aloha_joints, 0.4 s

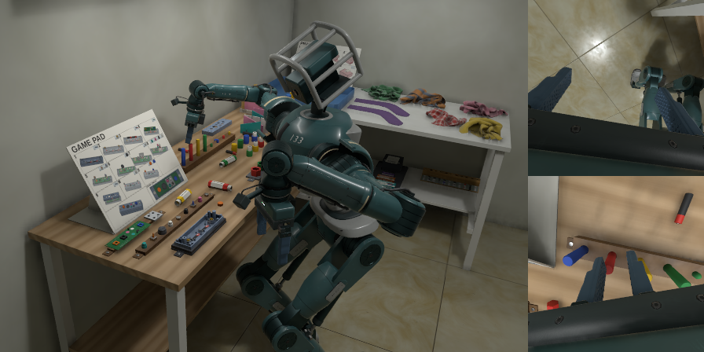R joints 96 107 -85 117 -93 90 31, 314 -514 115, 20 -7 -98, -36 -93 -1, 29. L joints 149 80 -123 105 -74 113 -155, 352 432 237, 0 0 -100, 0 -100 0, 110. Torso joints 255. Base. Camera 718 1233 838, -35 -83 -44, -93 37 5
[2.607, 1.398, -2.144, 1.829, -1.291, 1.965, -2.703, 1.00, 1.682, 1.865, -1.490, 2.034, -1.615, 1.569, 0.536, 0.26, 0.255, 0.000, 0.000, 0.000]

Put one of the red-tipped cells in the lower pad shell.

[2.607, 1.398, -2.143, 1.829, -1.291, 1.965, -2.703, 1.00, 1.633, 1.903, -1.533, 1.790, -1.678, 1.443, 0.489, 0.26, 0.255, 0.000, 0.000, 0.000]
